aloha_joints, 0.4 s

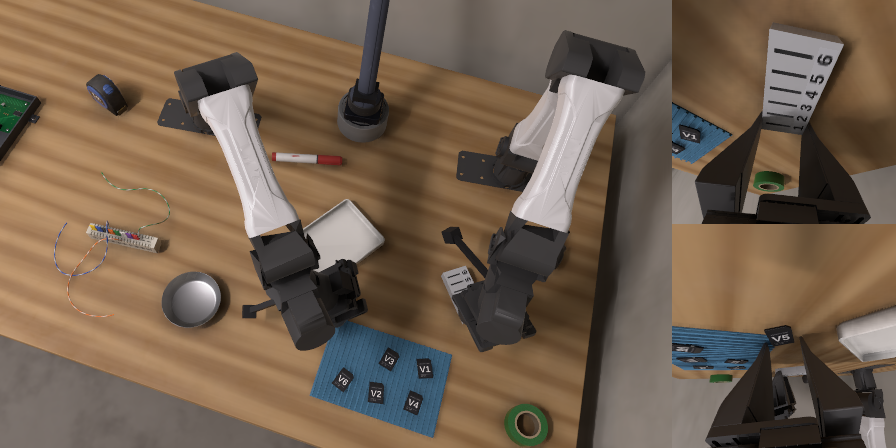R joints 35 39 79 50 55 -75, 408 22 17, -18 57 -80, -92 -39 -7, 34. L joints 9 8 119 42 98 36, 357 253 18, 21 11 -97, -47 88 0, 43. Camera 668 43 908, -43 -5 -90, -19 98 3
[0.152, 0.136, 2.081, 0.729, 1.711, 0.630, 0.58, 0.613, 0.672, 1.380, 0.870, 0.960, -1.312, 0.45]

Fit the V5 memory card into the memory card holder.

[0.152, 0.137, 2.081, 0.729, 1.711, 0.630, 0.45, 0.613, 0.677, 1.375, 0.876, 0.960, -1.314, 0.41]
